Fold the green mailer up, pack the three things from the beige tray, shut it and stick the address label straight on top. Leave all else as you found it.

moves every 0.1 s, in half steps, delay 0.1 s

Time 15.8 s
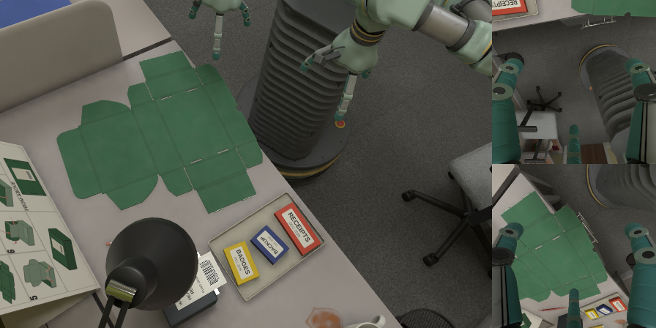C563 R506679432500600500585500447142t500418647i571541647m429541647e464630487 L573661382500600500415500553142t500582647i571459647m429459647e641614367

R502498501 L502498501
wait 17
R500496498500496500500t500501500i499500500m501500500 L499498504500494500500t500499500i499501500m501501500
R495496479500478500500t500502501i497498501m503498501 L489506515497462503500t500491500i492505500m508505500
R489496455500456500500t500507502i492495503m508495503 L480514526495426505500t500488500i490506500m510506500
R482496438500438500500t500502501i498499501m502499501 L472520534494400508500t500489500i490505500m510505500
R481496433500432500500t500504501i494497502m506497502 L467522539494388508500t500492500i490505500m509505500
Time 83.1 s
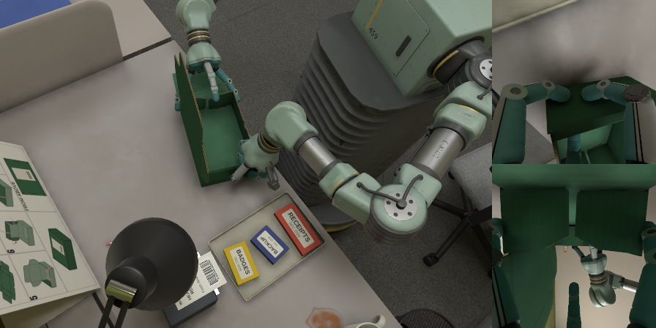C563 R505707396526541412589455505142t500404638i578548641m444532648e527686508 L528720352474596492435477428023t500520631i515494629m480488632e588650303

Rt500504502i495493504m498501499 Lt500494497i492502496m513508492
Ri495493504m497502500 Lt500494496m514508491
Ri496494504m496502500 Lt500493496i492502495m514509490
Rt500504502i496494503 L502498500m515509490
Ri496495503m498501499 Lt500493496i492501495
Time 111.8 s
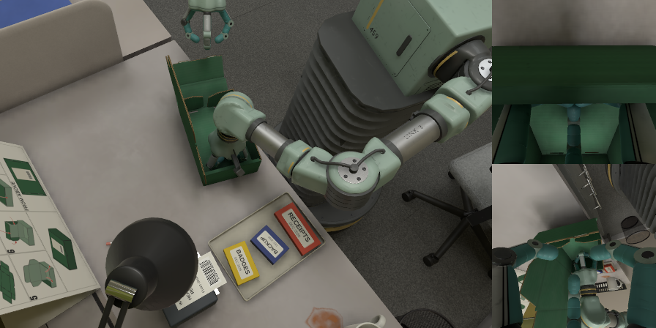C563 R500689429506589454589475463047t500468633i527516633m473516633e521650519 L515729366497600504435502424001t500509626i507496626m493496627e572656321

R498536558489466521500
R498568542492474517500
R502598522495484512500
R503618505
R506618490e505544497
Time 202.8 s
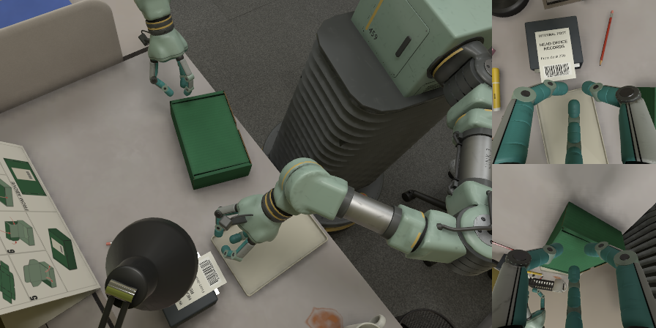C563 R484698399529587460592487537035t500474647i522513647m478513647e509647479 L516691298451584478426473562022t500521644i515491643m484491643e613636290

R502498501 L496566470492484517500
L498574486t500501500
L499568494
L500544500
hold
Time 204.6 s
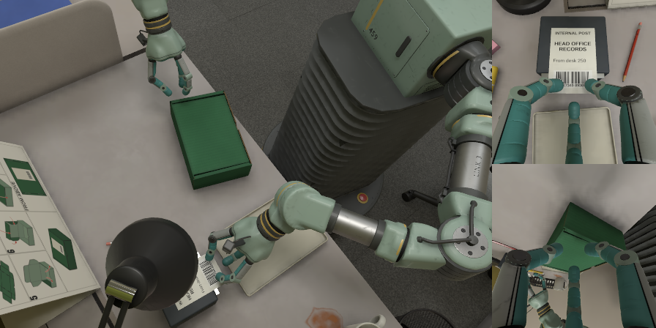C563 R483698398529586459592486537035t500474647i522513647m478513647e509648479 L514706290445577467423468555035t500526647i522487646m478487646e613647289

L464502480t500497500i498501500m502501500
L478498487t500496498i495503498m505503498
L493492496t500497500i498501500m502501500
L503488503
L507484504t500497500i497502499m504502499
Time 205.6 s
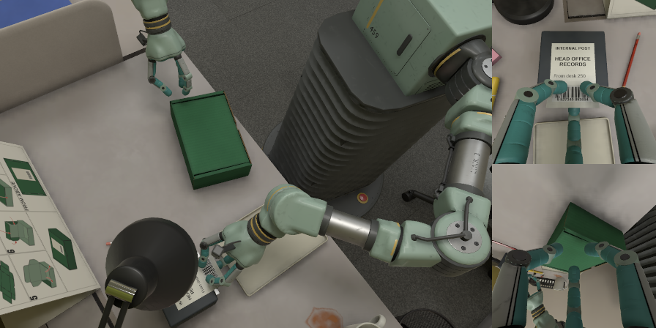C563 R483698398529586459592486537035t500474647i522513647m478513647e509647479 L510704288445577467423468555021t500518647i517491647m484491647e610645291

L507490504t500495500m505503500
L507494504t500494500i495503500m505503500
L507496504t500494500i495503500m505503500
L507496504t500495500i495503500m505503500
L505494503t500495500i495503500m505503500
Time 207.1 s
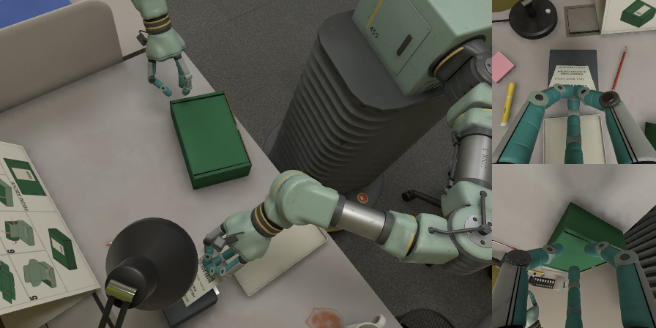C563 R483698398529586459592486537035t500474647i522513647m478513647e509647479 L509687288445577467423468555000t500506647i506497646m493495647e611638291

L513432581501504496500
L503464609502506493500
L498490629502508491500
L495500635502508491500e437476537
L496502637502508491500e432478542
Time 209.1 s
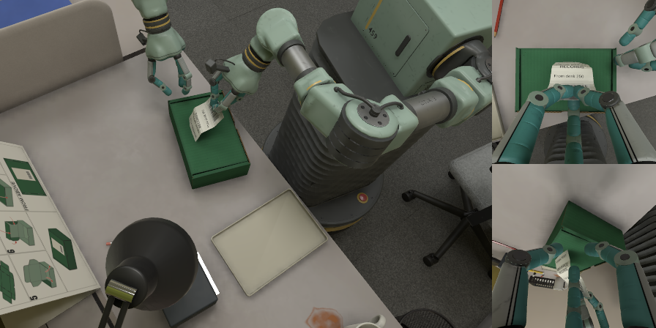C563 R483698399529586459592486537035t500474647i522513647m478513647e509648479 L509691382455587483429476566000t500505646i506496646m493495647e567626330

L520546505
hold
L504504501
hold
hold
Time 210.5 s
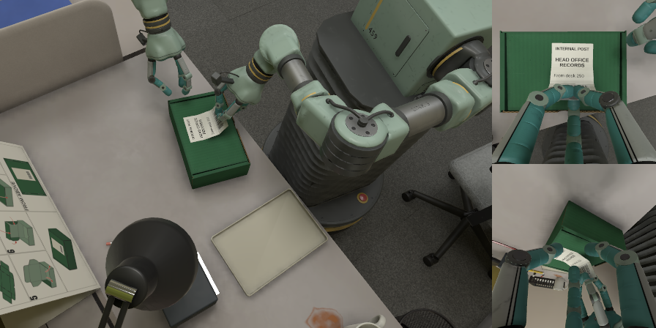C563 R483698399529586459592486537035t500474647i522513647m478513647e509648479 L511700383454588484430476567000t500506646i506496646m493496647e566633329

R531500401 L499496494502498501500
R531500395
R531502397
R530508406 L502498501
R523520430
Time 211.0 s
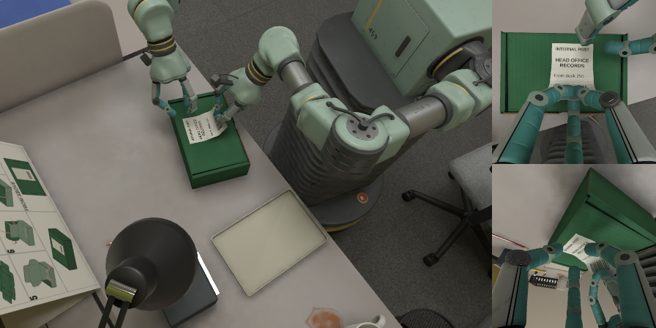C563 R488698381529586459592486537035t500474647i522513647m478513647e510648464 L511700382454588484429475566000t500505646i506496646m493495647e566633329

R516532457 L502498501
R508534482500500502500
R505528495
R504520499
R502516501
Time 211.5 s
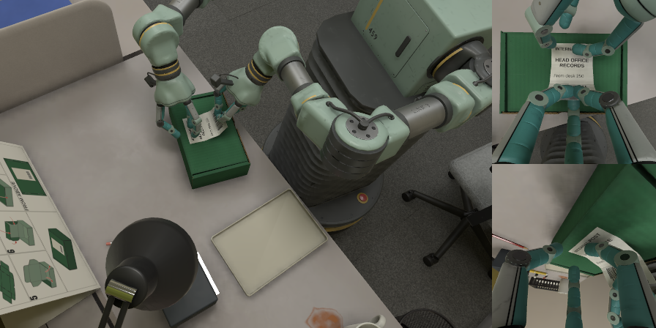C563 R491704372529587459592486537035t500474647i522513647m478513647e512651455 L511700382454588484429475566000t500505646i506496646m493495647e566634329

Ri503500501
hold
Ri508500503
Ri510500503
Ri511500504
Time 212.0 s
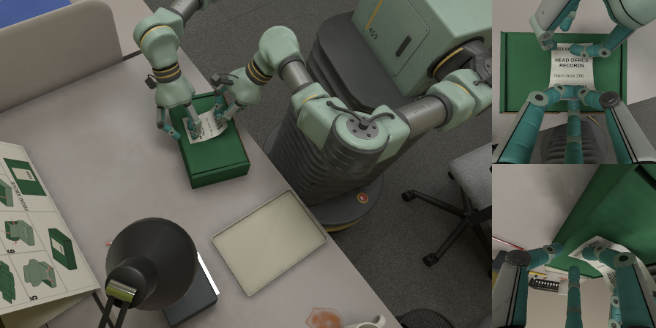C563 R491706372529587459592487537032t500474647i516513644m478513647e512652455 L511700382454587484429475566000t500505646i506496646m493495647e566634329

Ri513501504
Ri514501504 Lt500494497i493504496m508505495
Ri515501505 Lt500499500i499500500m501500500
Ri516501505 Lt500502500i501499500m499499500
R502506501i517501505 Lt500503500i502499500m498499500
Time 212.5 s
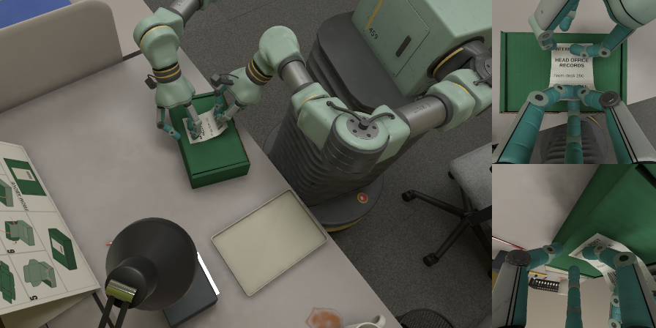C563 R491706371529587459592486537032t500474647i517513644m478513647e512652455 L511700382454587484429474566000t500506647i506496646m492495648e566634329

Ri518501505 Lt500504499i503498499m497498499
Ri519501505 Lt500507500i506497500m494497499
Ri520502505 Lt500507500m494497499
Ri521502505 Lm495497500
Ri521502505 Lm496498500
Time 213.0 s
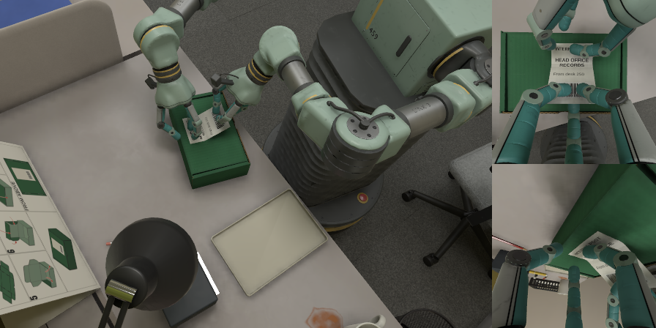C563 R491705371529587459592486537033t500474647i518512645m478513647e512652455 L511700382454587484429474566012t500514647i512493646m487492647e566634329

Ri522502505
Ri523502505
Ri524503505 Lm500500499
Ri524503505
Ri525503505 Lm501501499
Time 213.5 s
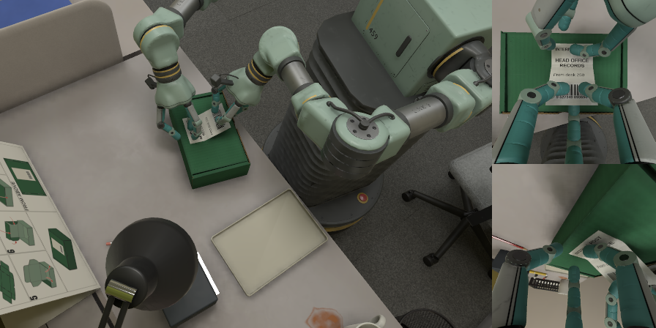C563 R491705371529587459592486537034t500474647i519512645m478513647e512652455 L511700382454587484429474566017t500516646i513492646m484491647e566634329

Ri525503505 Lm501501500
Ri526503505
Ri526504505 Lm501501501
Ri527504505
hold
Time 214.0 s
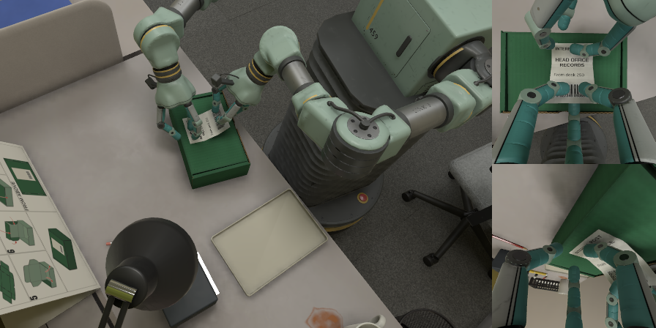C563 R491705371529587459592487537034t500474647i520512646m478513647e512652454 L511699382454587484429474566016t500516646i513492646m485492646e566634329

Ri528505504 L499500502m501500500
hold
Ri528505504
Ri529505504
hold
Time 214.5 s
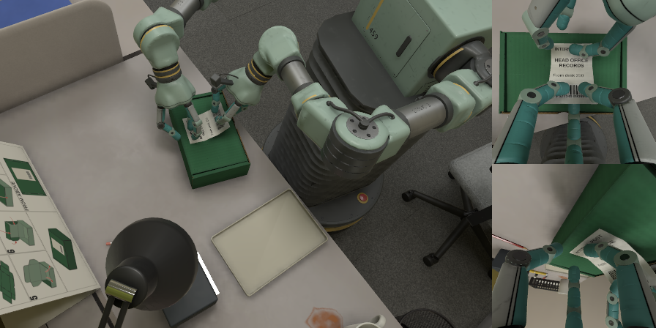C563 R491705371529586459592487537035t500474647i521512646m478513647e512652454 L511700382454587484429474566016t500516646i513492646m486492647e566634329

hold
Ri529506504 L500496500
Ri530506504 L504492501
L525474508
L547454513
Ri531506504 L559442495
L557438471
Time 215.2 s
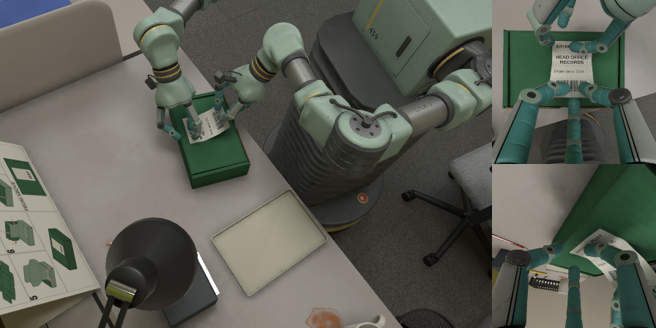C563 R491705371529586459592487537035t500474647i521512646m478513647e512652454 L514697383454587485429474566016t500516646i513492646m486492647e567631329

L550442446
Ri530506504 L544448431
L539458420
L535470412
Ri529506504 L531478410
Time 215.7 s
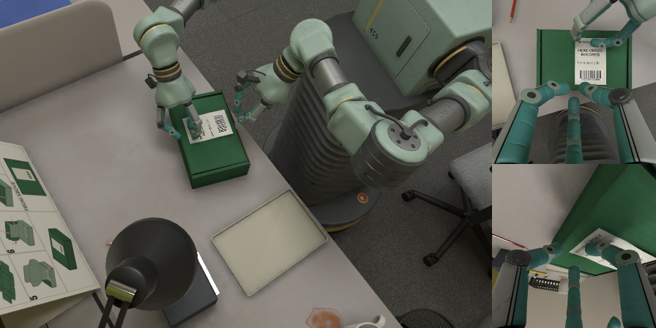C563 R491704371529587459592487537036t500474647i523513646m478513647e512652454 L524685373454587485429474566016t500516646i513492646m486492647e576623318

L529484412
L519488437
L510494466
hold
L500498500
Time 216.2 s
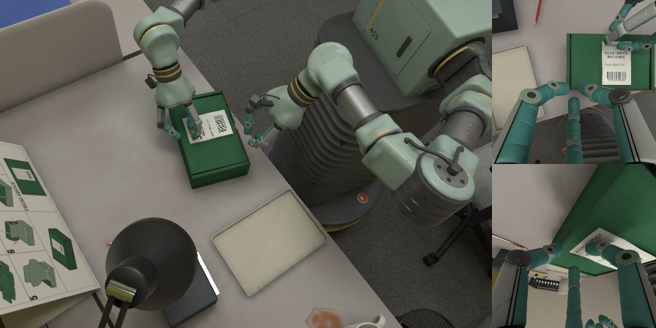C563 R491704371529587459592487537036t500474647i524513646m478513647e512652454 L530682357454587485429474566016t500516646i513492646m486492647e589622305

Ri528506504
hold
R501506506t500498500i530507504m498501500
R501486506
R509476512505500505500i530508503
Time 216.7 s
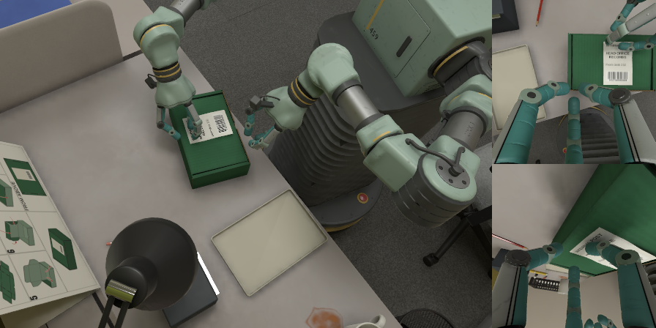C563 R491704371529587459592487537039t500473647i525513647m477513647e512651454 L530682357454587485429474566016t500516646i513492646m486492647e590622305

R526480520516500513500
R543488524525498518500i518505500
R554492525531498523500i509500500
R556492527533500523500i498500500
R556492527535500524500i481496499
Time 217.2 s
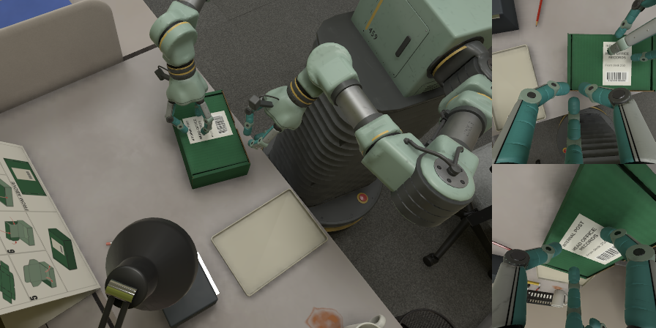C563 R497701375520594472593491536057t500472647i551519650m476514647e511645457 L529682357454587484429475566016t500516646i513492646m486492647e590622305

R554494525535500524500i476496497
R554494525535500524500i480496497
R547504521530500521500
R537520517523500517500
R524534512515500511500
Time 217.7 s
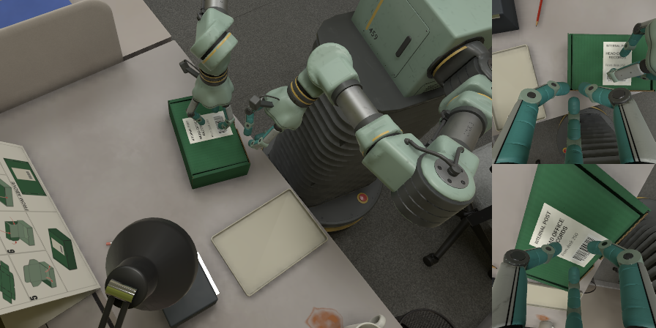C563 R507701380503600495594499534041t500472647i526514647m476514647e512636453 L529682357454587485429474566016t500516646i513492646m486492647e590622305

R512536507
R505532505
R502526501
R502520501
hold
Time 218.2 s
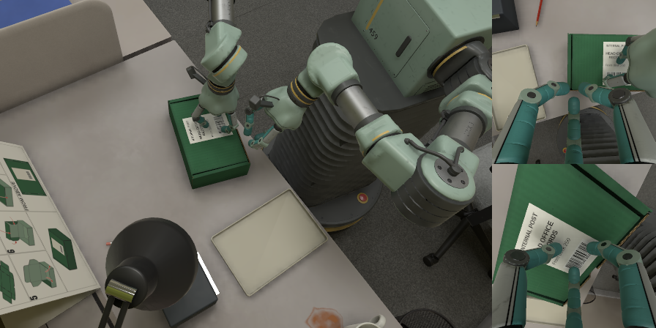C563 R509707381499600500594501534040t500473646i525514647m476514647e513637451 L529682357454587484429474566016t500516646i513492646m486492647e590622305

Ri499500500
Ri499500500
hold
Rt500499501
hold
Ri498499500
Rm499500500
hold
R502514501t500495501i501501500m496502500 L501498498t500504500i504498500m496498500
R503496503t500494502 L507490486t500513500i512494500m489494500
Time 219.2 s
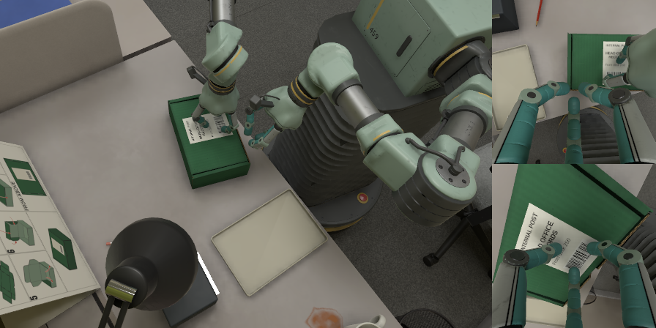C563 R509707381499600500594501534040t500473646i525514646m476514646e513637451 L530682357454587484429474566016t500516646i513492646m486492647e590622305

R504474507499500496500t500491502i504502501m494503501 L511482470t500519500i517490500m483490500
R503448534489500488500t500481502i512507501m487507501 L517476461m486492500
R500424564477500481500t500478500i516509500m485509500 L520472456
R499414591467498475500t500488499m489507500 L520472458
R499414601463498474500 L519472460
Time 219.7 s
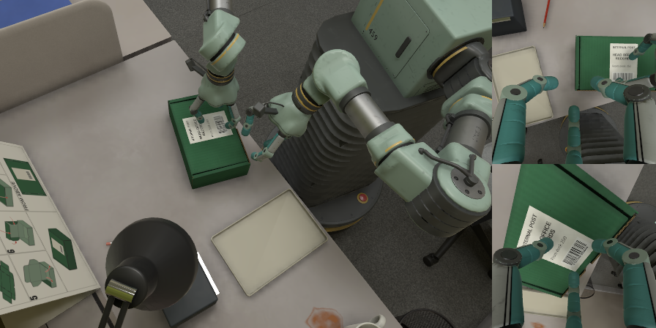C563 R509701385504600495594498534068t500455648i534520647m464521647e511635458 L532679351454588485429474566053t500535647i530483646m470483647e596621301

R500416603463498474500t500501500m498501500 L515476463
R499418601462500473500t500501500 L515478463
R499418599464500472500 L512480468
R500424595464500474500 L511484472
R501444568475498482500 L508488483
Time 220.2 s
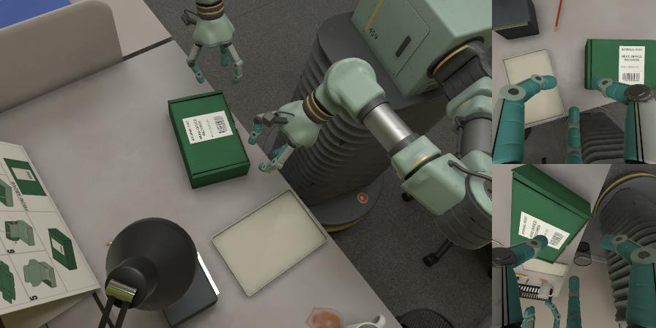C563 R509684405522592469593490536081t500451647i542524647m459524647e511636492 L535675343454587485429474566056t500536647i531482646m469482647e605620297

hold
hold
hold
R502498500
hold
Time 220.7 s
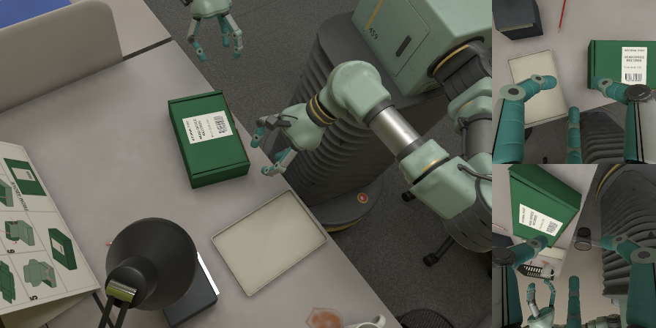C563 R508677413530586459591487538081t500452647i542524647m459524647e514638503 L535673341454588485429475566056t500536647i531482646m469482647e607620296

hold
hold
L504498501
hold
hold
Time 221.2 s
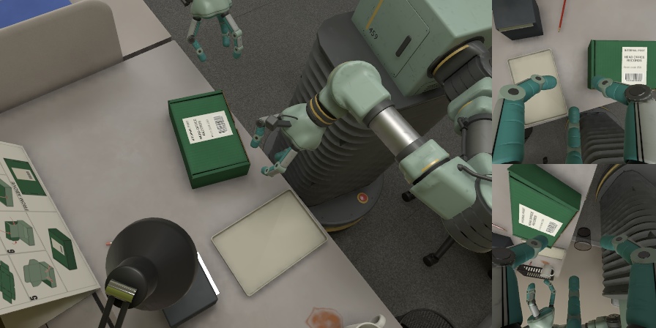C563 R509677413530586459591487538081t500452647i542524647m459524647e514638503 L535673341454587484429475566056t500536647i531482646m469482647e607620296

hold
L502496501
hold
hold
hold
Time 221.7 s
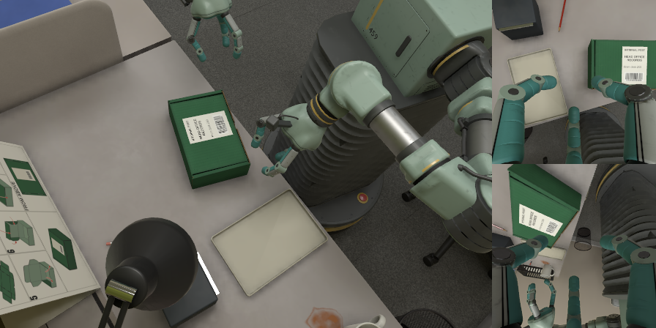C563 R509677413530586459591487538081t500452647i542524647m459524647e514638503 L536673341454588484429475566056t500536647i531482646m469482647e607619296

done
